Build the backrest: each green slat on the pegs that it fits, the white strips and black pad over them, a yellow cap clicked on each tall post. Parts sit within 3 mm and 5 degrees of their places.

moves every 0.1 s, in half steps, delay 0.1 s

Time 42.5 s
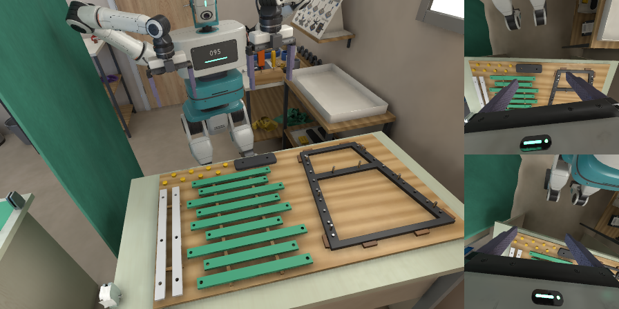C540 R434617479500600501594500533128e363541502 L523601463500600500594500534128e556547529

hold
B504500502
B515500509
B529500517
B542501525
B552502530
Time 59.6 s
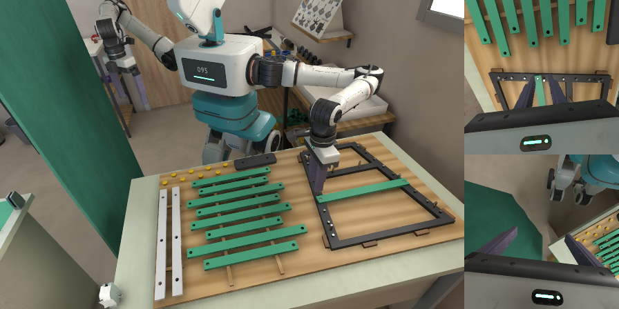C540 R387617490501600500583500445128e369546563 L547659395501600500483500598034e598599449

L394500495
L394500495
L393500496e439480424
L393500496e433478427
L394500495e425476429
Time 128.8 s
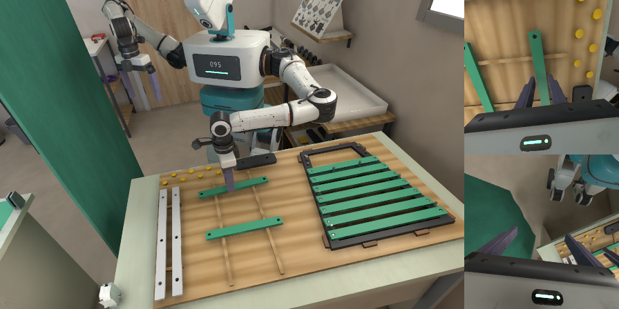C540 R400617490501600501590500457128e371546559 L479673413500600500478500597034e554602421

hold
hold
L500498500500500500466
hold
hold
hold
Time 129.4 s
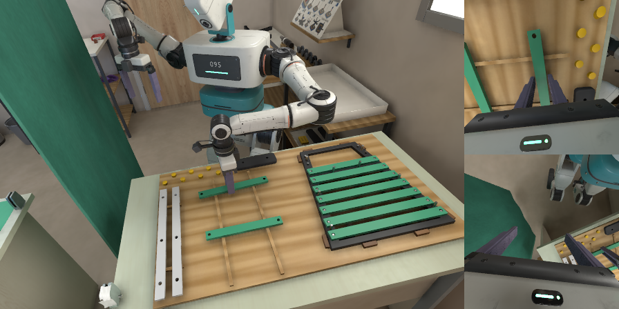C540 R400617490501600501590500457128e371546559 L479675413500600500478500597028e554603421

hold
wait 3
L500476500
L502450501
L518428505
L538422509
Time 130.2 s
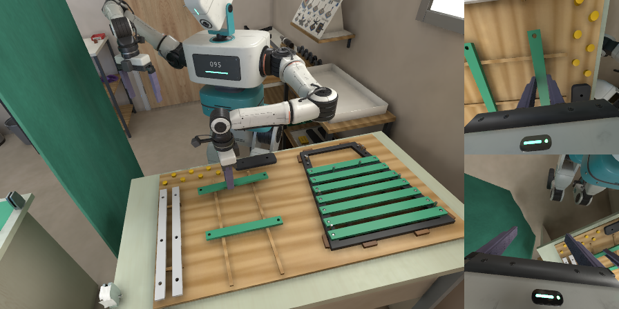C540 R400617490501600501590500457128e371546559 L480668413500600500478500597027e554601421

L568448517500502500500
L594480524
L606496528
L606500526501502498500
L606502523
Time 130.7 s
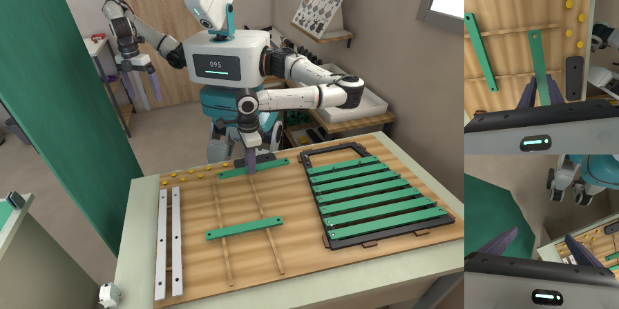C540 R400617490501600501590500457128e371546559 L502658419499600499479500598027e574596428

L607502522
L609500518503502499500
L609500514
L609500509501502498500
L608500511
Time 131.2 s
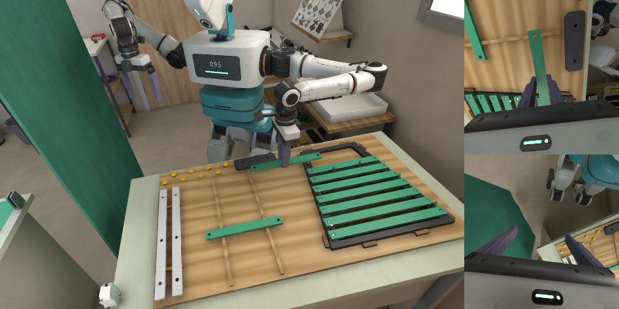C540 R400617490501600501590500457128e371546559 L532659424499600500480500598027e600597449

L609500514
L607500517501502498500e546500605
L605500525e537504607
L603498533e528504608
L599498545e518502613
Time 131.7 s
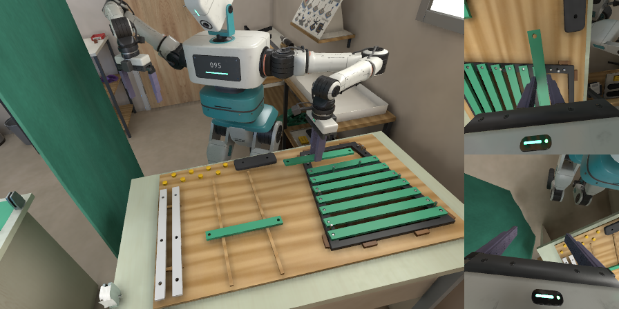C540 R400617490501600501590500457128e371547559 L561659429499600500482499598027e614596479

L589502551501502498500e508506611
L568512542
L546522528
L526532514
L511536506
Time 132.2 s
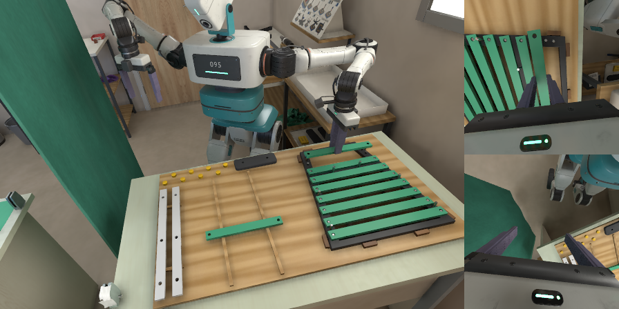C540 R400617490501600501590500457128e371546559 L580662440500600501483499599027e616597504

L502536501
L499532502
L500520500
hold
hold
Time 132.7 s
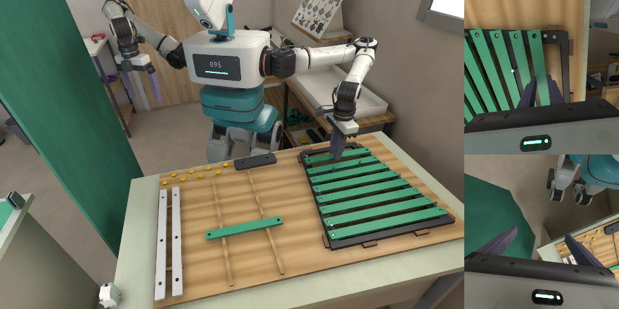C540 R400617490501600501590500457128e371546559 L580670440500600501483499598027e616596506

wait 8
L499500502
hold
hold
L500502500e502506501
L500506500e502506501
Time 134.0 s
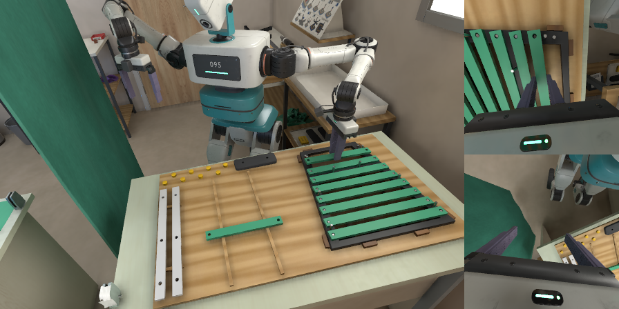C540 R400617490501600501590500457128e371546559 L580670440500600501483499599027e616596506

L500508500e498506504
L500510500e499502502
L500510500
L500510500
L498512499
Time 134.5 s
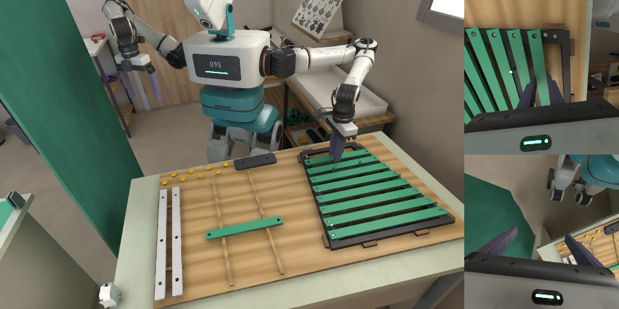C540 R400617490501600500590500457128e371546559 L580672440501600501483499598027e616597506

hold
L500500500500500500500
L500500500499500502500
hold
hold
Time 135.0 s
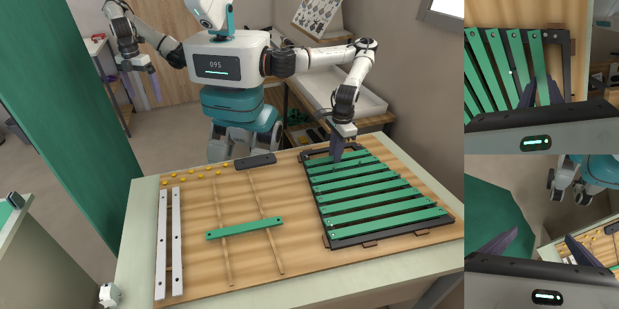C540 R400617490501600501590500457128e371546559 L580673440501600501483500599027e616597505

hold
hold
L498500499499500502510
L498500499499500502507
hold
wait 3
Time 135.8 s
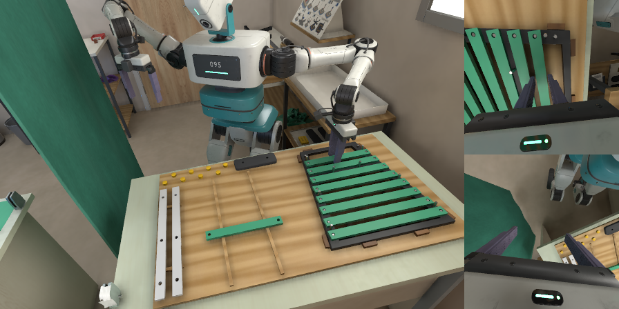C540 R400617490501600501590500457128e371546559 L580673440501600500483500599034e616597506

L500496500
L500478500
L496456498
L481438485
L460436469
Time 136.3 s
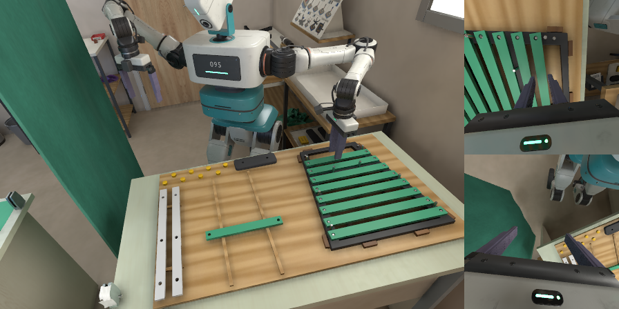C540 R400617490501600501590500457128e371546559 L579666440500600500483500598034e616596506

L439460453e501502407
L423486440e494504385
L417498434
L415502434
L415502434
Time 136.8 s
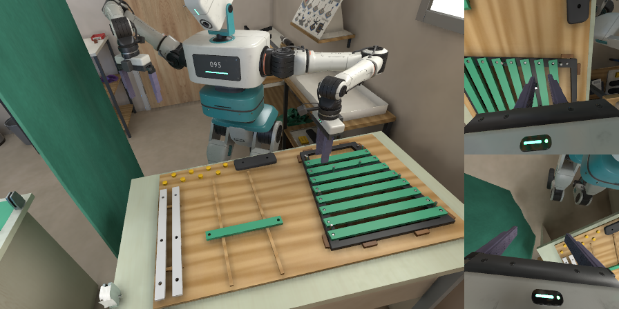C540 R400617490500600501590500457128e371546559 L561659425501600501483500598034e615596481

L417500434
L416500436
L416500436499502502500
L417500434e438500414
L417500434e432496420
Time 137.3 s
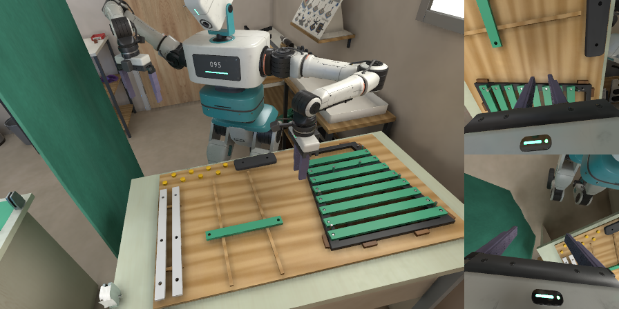C540 R400617490500600500590500457128e371546559 L538659407500600501483499599034e601597451

L415500434e427498426
L415500434e423500433
L417500434e419500440
L417498434e414498449
L417498434e409498453
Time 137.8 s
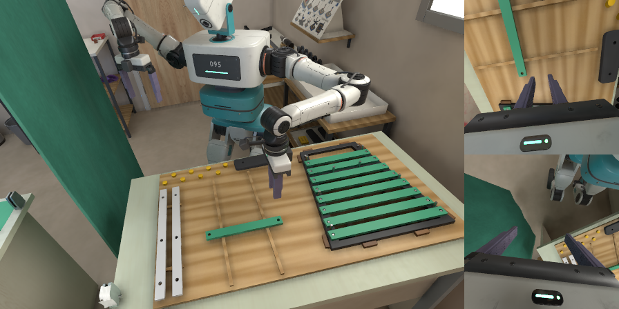C540 R400617490500600501590500457128e371546559 L515659389500600501483499599034e580596431

L417500434e406498460
L421502436e404498468
L425504441e406498476
L446514457
L470526472
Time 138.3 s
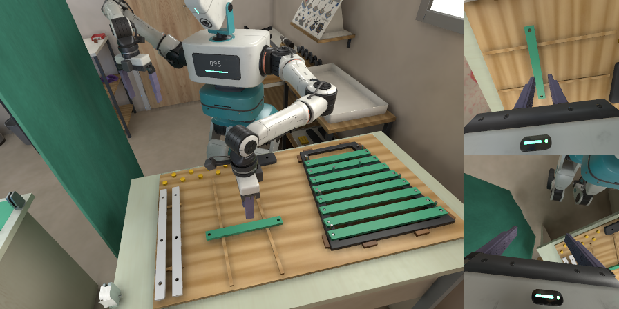C540 R400617490500600501590500457128e371545559 L493659373500600501483499599034e553596421

L490534485
L497532494
L500520500
hold
hold
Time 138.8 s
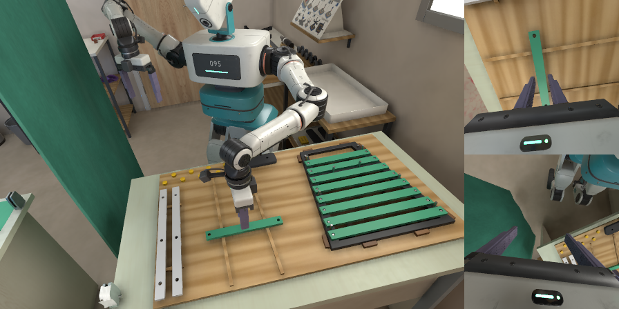C540 R400617490501600501590500457128e371545559 L491666370500600501483499599034e547599420

hold
L499512497
L499526497
L501530498
L501526498
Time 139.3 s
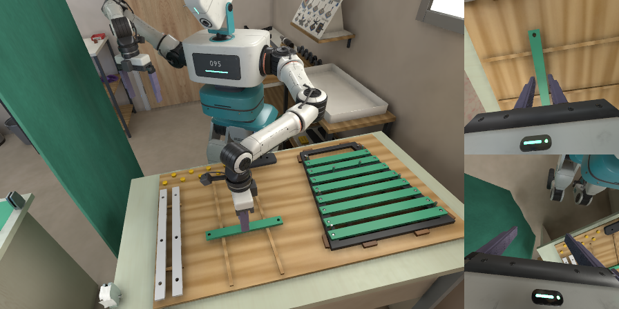C540 R400617490501600501590500457128e371546559 L491670370500600500484500599034e546600420

L500524500
L500522500
hold
hold
L500500500500500500466
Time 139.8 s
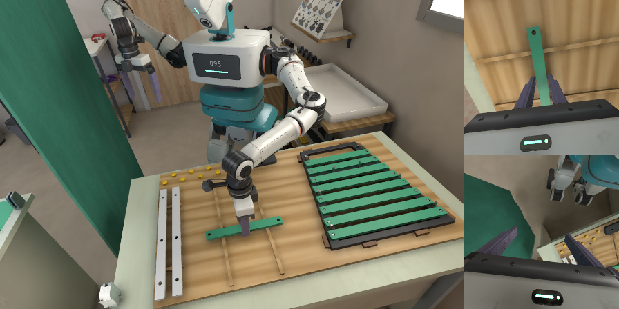C540 R400617490501600501590500457128e371546559 L491675370500600500484500599034e546603420

L500500500
hold
hold
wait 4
L500478500
L502452501
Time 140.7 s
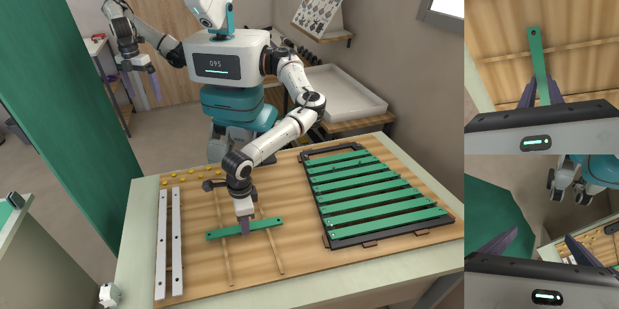C540 R400617490501600501590500457128e371545559 L491675370500600500483500599027e546603420

L510428510
L524422522
L548446542500500500500
L569478561
L578496570
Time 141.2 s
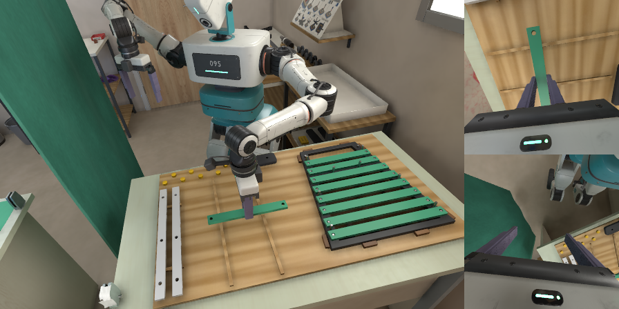C540 R400617490501600501590500457128e371545559 L496659375500600499483501599027e555596421

L579500573
L577500572
L578502570
L580502571
L580502571
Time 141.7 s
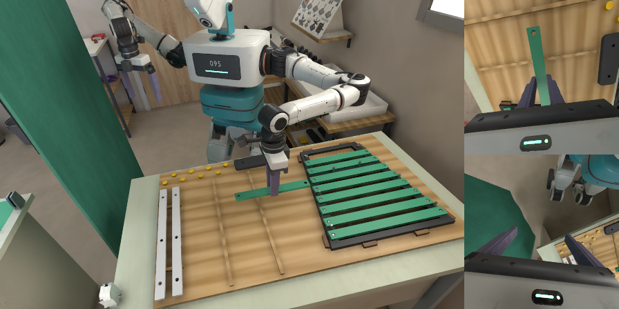C540 R400617490501600501590500457128e371546559 L517658394500600499483501599027e582597433

L577500572
L577502572
L580502571
L580500571
L578500570e557500597
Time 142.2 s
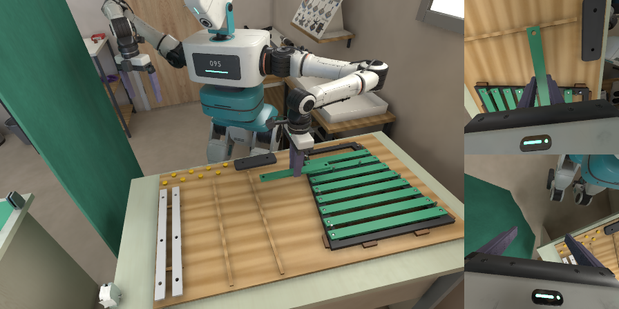C540 R400617490501600501590500457128e371546559 L539658413500600499483501599027e603596453

L578500570e548504604
L578500570e542506612
L578500570e532502617
L578500570e522502623
L578500570e508506627
